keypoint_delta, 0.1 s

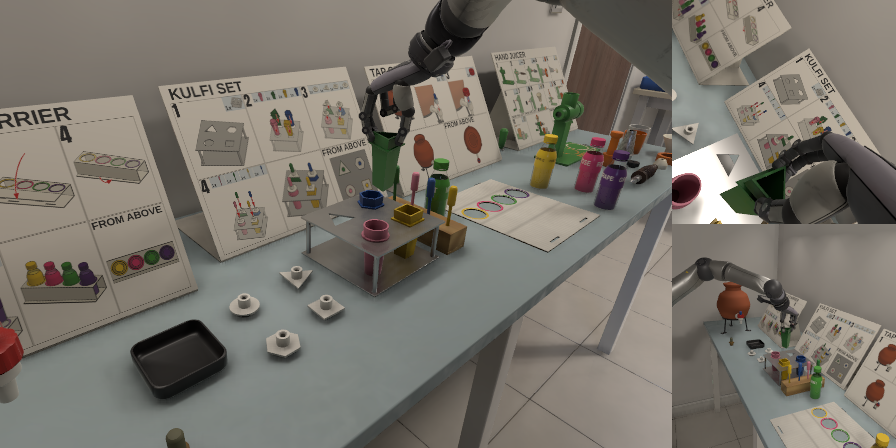R 78 182 645, 0 100 0, -83 0 55, 27, tips 13 16 104, 20 59 105, 5 53 105, -8 36 47. Base. Camera 399, 1 46 89, 100 -2 0

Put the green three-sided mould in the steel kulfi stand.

R444510508482501504514500496t500512498i499494499m500495498r500501500
